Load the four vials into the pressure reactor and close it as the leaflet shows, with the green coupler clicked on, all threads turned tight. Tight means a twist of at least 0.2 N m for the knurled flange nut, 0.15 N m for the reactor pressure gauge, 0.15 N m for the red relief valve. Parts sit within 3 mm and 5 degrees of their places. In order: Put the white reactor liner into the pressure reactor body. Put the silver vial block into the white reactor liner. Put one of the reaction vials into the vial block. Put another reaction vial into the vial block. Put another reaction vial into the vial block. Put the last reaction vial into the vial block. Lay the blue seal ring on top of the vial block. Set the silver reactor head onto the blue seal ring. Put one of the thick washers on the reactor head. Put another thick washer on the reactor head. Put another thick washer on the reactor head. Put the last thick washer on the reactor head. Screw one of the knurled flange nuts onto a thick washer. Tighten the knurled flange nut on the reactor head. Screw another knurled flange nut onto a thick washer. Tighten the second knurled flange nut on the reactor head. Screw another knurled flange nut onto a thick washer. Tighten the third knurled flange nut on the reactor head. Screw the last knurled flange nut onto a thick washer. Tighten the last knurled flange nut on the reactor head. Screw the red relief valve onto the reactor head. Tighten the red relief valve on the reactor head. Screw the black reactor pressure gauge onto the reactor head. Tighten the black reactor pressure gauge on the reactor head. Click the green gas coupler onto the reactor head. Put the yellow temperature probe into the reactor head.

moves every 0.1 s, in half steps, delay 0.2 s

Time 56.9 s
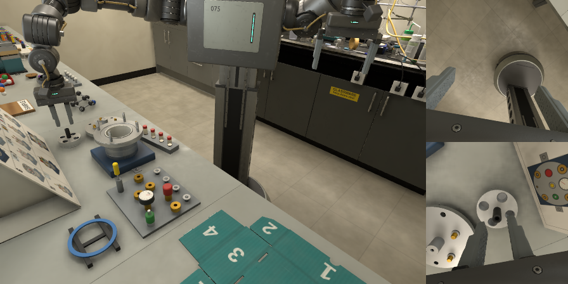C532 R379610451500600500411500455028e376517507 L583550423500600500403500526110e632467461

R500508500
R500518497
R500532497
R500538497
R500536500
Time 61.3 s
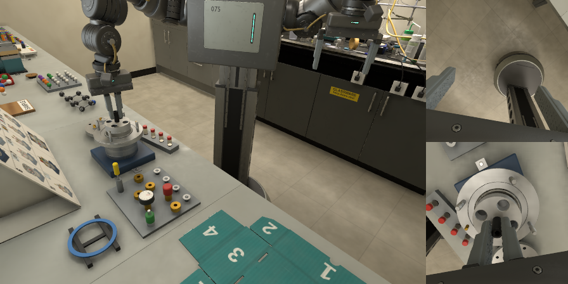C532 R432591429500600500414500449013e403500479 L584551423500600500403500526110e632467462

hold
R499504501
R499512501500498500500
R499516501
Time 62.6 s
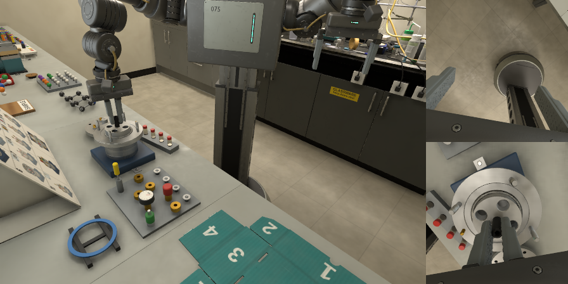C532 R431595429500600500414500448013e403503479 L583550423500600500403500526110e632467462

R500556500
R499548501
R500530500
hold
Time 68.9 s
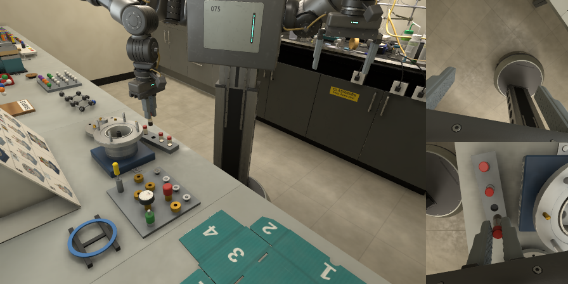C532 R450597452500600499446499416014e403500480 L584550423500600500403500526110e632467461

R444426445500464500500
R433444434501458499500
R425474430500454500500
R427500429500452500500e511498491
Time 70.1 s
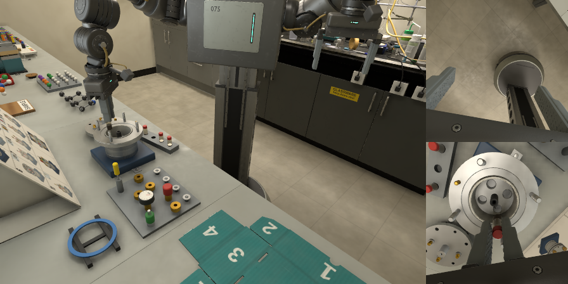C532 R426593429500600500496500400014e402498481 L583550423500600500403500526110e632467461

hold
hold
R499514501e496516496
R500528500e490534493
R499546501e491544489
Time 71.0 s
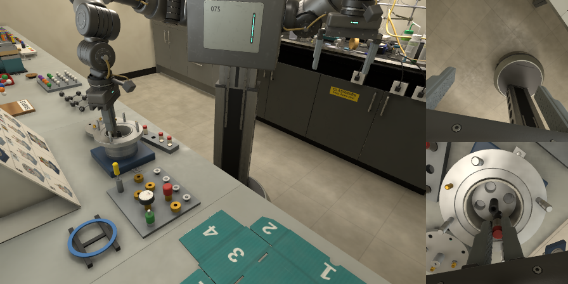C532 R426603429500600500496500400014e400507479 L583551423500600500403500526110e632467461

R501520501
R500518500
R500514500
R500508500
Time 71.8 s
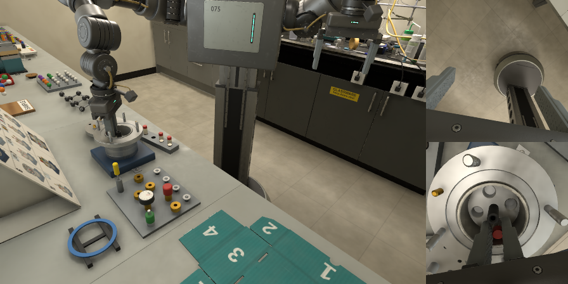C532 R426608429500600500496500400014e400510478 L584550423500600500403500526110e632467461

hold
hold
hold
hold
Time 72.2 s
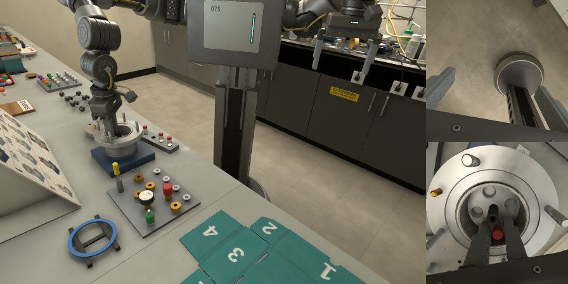C532 R426608429500600500496500400019e400510478 L583551423500600500403500526110e632467461

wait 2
R500486500
R500468500
R500438503
R505418510
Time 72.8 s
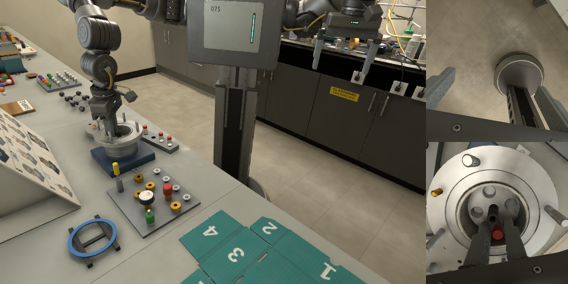C532 R426607429500600500496500400019e400510478 L583551423500600500403500526110e632467462

R511406524500502500500
R520414543500504500508
R531442567503506500500
R540474584503508500500
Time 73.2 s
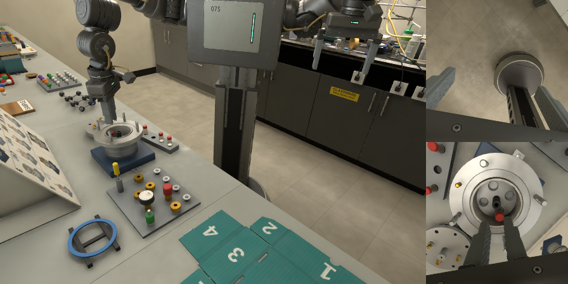C532 R427593431500600499495499400019e400501482 L584551423500600500403500526110e632467461

R543510592501508499500e478496526
R543536589500508500500
R537560578500506500500
R529578563501506499500
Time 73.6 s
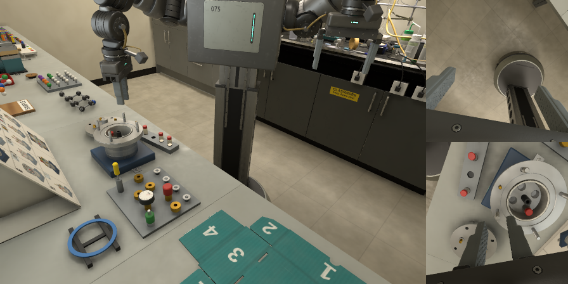C532 R435586446500600500491500400027e396495489 L584550423500600500403500526110e632467461

R520590543
R512592528
R506574514500502500500
R503548506e502532486
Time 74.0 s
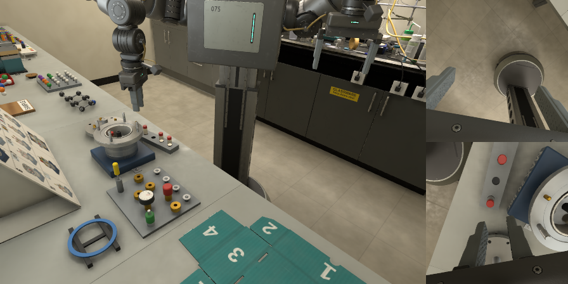C532 R441602460500600500487500401027e393507485 L584550423500600500403500526110e632467462

R501522501e504510493
hold
R500500500
hold
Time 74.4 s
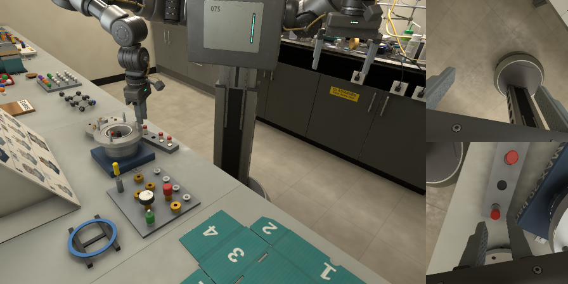C532 R441611461500600500486500401027e394511484 L583551423500600500403500526110e632467461

hold
R500514500
R501528501
R501538501
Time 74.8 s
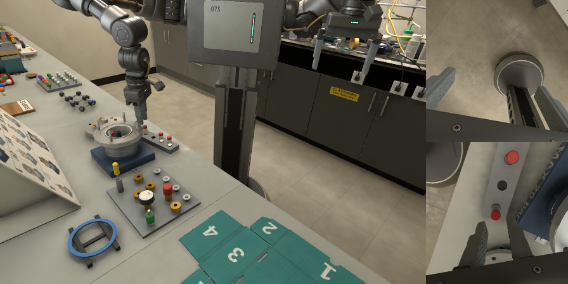C532 R441611461500600500486500401027e394511484 L583550423500600500403500526110e632467462

R500534500
R500522500
hold
hold
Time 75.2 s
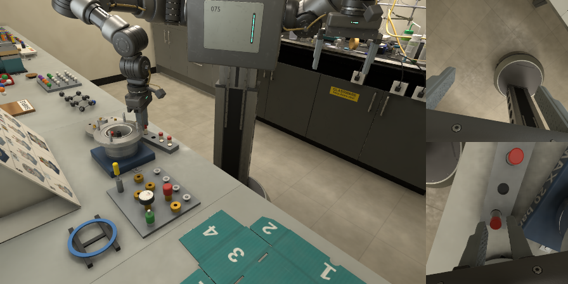C532 R442619461500600500486500401027e394517482 L583551423500600500403500526110e632467462

R501500501500500500485
R500500500
hold
hold
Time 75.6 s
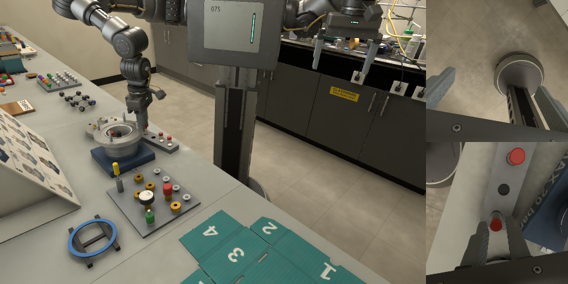C532 R442619461500600500486500401017e394517482 L584550423500600500403500526110e632467462

hold
R499500501500500500497
hold
hold
hold
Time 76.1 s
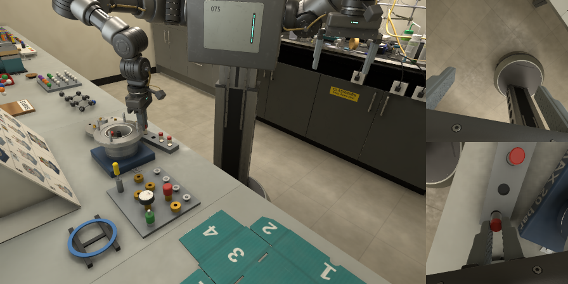C532 R442619461500600500486500401014e394517482 L584550423500600500403500526110e632467462

R500486500
R500468500
R501440499
R501418499
R500402492500498500500e501424525
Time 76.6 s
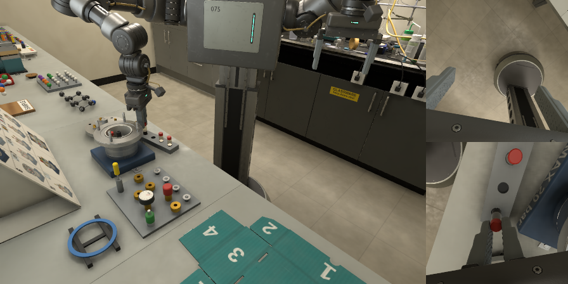C532 R442613461500600500486500401014e394513483 L583551423500600500403500526110e632467462

R498396485e504422528
R495396470500498500500e508426527
R493406458501496501500e515440516
R489424435501494501500e524454501
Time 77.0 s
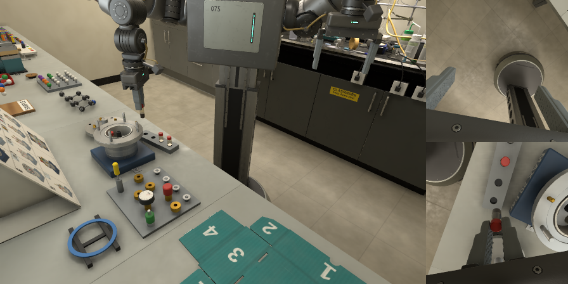C532 R441595459500600500487500401014e394502487 L584550423500600500403500526110e632467461

R487446417500492500500e533470485
R484474403500492500500
R482504402500492500500
R484538414500492500500
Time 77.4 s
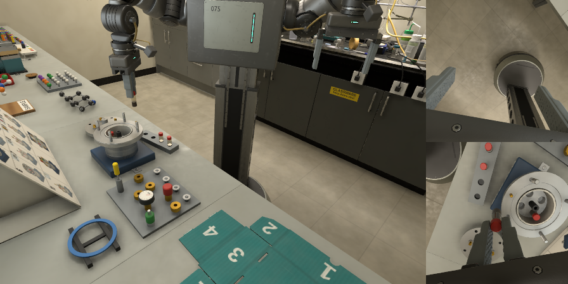C532 R439581443500600500492500400014e400492487 L584550423500600500403500526110e632467461

R488560437
R493560466499496501500
R497546486
R499524499
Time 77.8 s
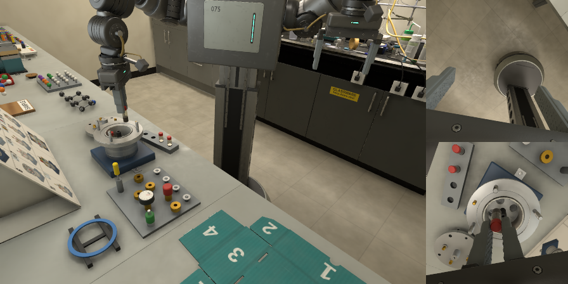C532 R436590429500600501496501400014e405498478 L583551423500600500403500526110e632467462

R500510503
hold
hold
hold
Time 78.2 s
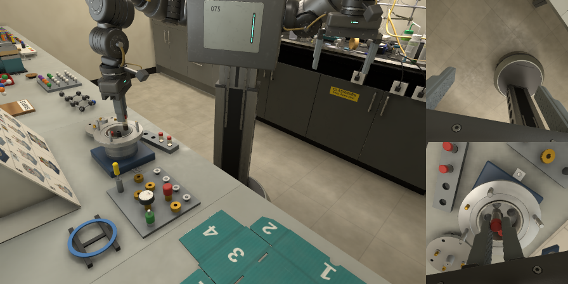C532 R436593429500600500496500400014e405500477 L583550423500600500403500526110e632467461

R500514500
R500530500
R500546500
R500550500
R500542500
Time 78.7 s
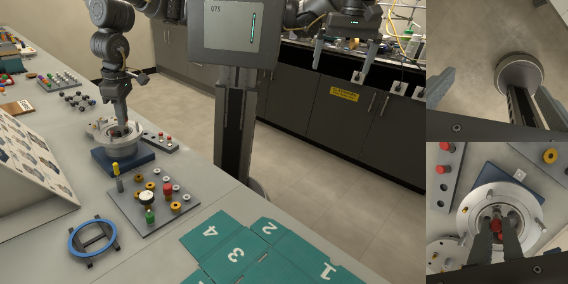C532 R436598429500600500496500400014e405504476 L584550423500600500403500526110e632467461

R500528500
R500520500
R501520501
R500524500
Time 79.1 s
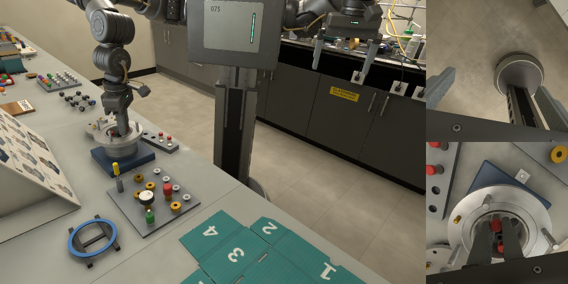C532 R436604429500600500496500400014e405508475 L584550423500600500403500526110e632467461

R499516499
R500508500
hold
hold
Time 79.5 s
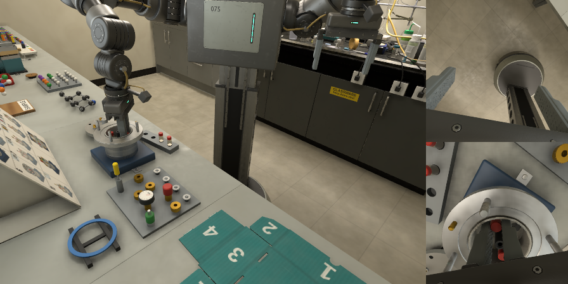C532 R436608429500600500496500400014e405510474 L583551423500600500403500526110e632467461

hold
hold
R499502499500500500505
hold
hold
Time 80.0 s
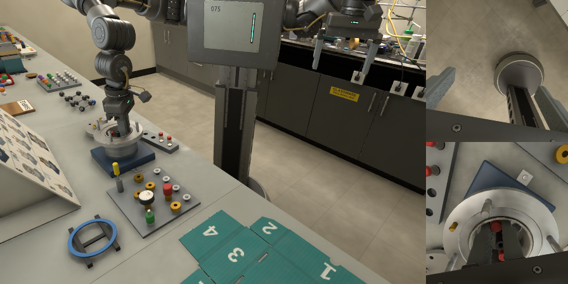C532 R436608429500600500496500400014e405510474 L584550423500600500403500526110e632467461

hold
hold
hold
R501498501
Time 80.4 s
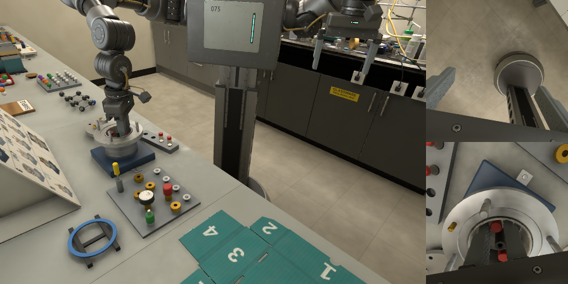C532 R436608429500600500496500400019e405511474 L583551423500600500403500526110e632467461

hold
hold
R500484500
R500464500
R500432500500502500500e502450515
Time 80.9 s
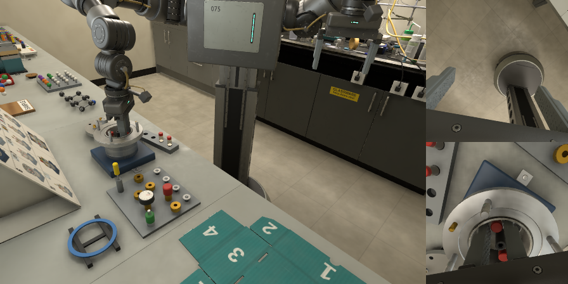C532 R436608429500600500496500400019e405510474 L584550423500600500403500526110e632467461

R504412504500504500500
R519414518500518500500
R534438534500536500508
R553480552500558500500
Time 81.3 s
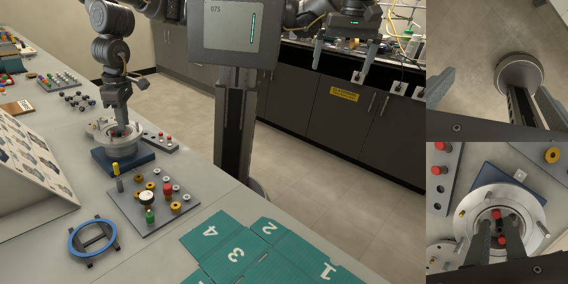C532 R437594429500600500494500400019e405500478 L583550423500600500403500526110e632467461

R566516564501574499500
R570544571503578500500
R569558567501576499500e512536476
R556574552500560500500
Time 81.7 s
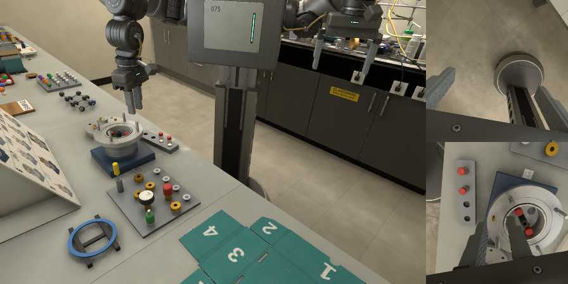C532 R448591440500600500454500411027e405501477 L584550423500600500403500526110e632467461

R538584535500542500500
R519576521501522499500
R506554508
R500526500
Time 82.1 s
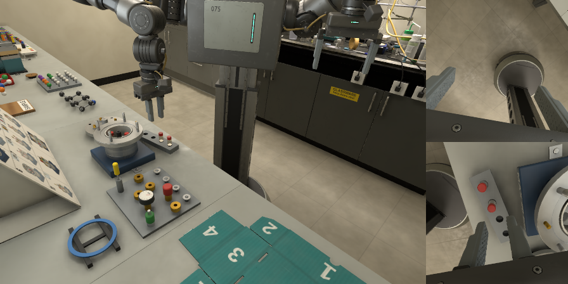C532 R458606450500600500425500434027e408512471 L584550423500600500403500526110e632467462

R500508500
hold
hold
hold
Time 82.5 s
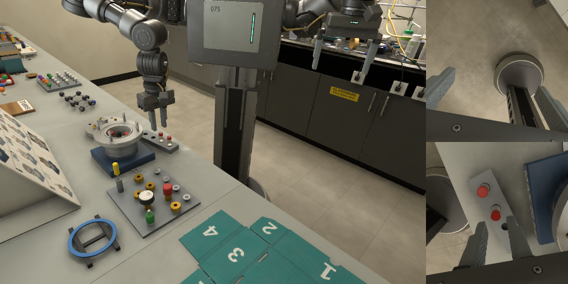C532 R458611450500600500424500435027e408515471 L583550423500600500403500526110e632467461

R500514500
R500528503
R500538503
R500534500
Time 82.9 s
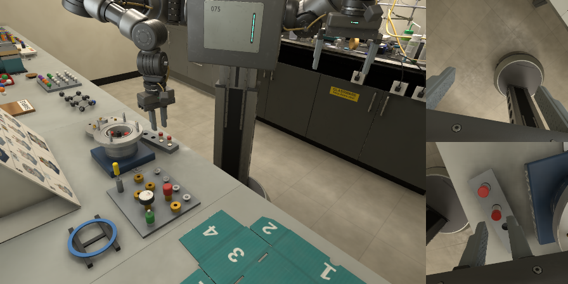C532 R458613450500600500424500435027e408517470 L583550423500600500403500526110e632467461

R500524500
hold
hold
R499498501500500500485
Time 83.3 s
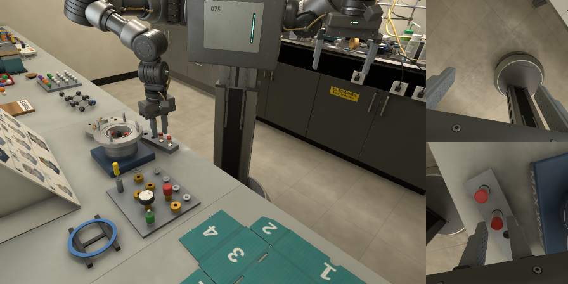C532 R458619450500600500424501435027e408520470 L584551423500600500403500526110e632467461

hold
hold
hold
hold
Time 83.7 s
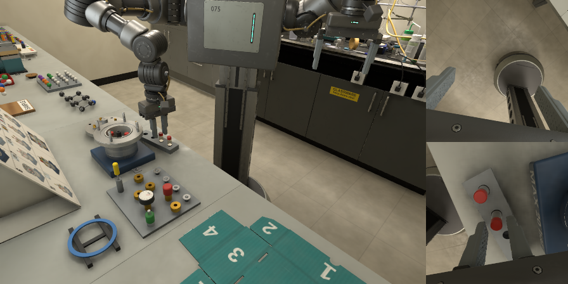C532 R458619450500600500424500435027e408520470 L584550423500600500403500526110e632467461

hold
R500500500499500501497
hold
R500500500500500500500
hold
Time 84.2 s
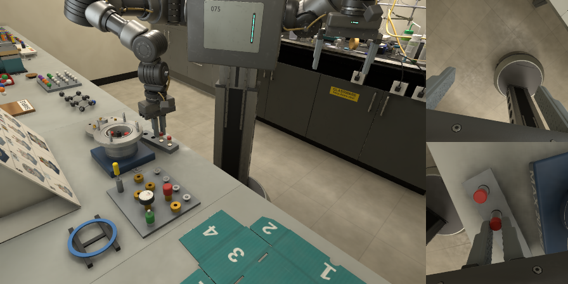C532 R458619450500600500424500435014e408520470 L583550423500600500403500526110e632467461

hold
hold
R501486501
R500470500
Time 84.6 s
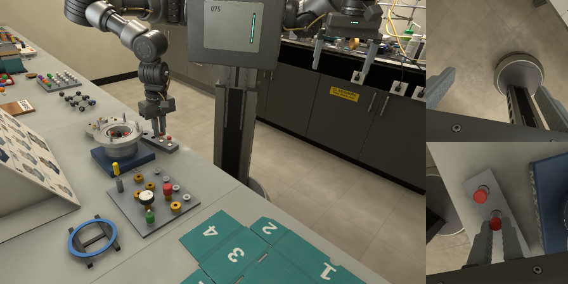C532 R458619450500600500424500435014e408520470 L583550423500600500403500526110e632467461

R499442499500502500500
R496422496500504500500
R488404489500510500500e495426523
R478402480500516500500e491424530
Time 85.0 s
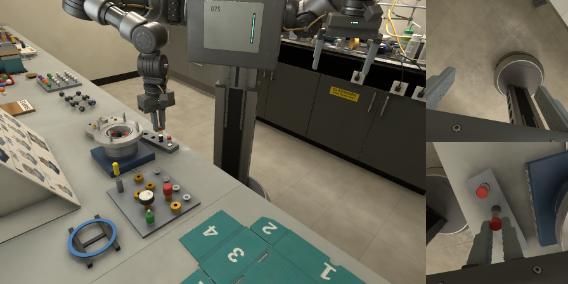C532 R458608450500600500423500436014e407513472 L583551423500600500403500526110e632467461

R468406467500526500500e488432533
R456418456501536501500e495434531
R441434445501546501500e498446526
R431450436500552500500e496468519
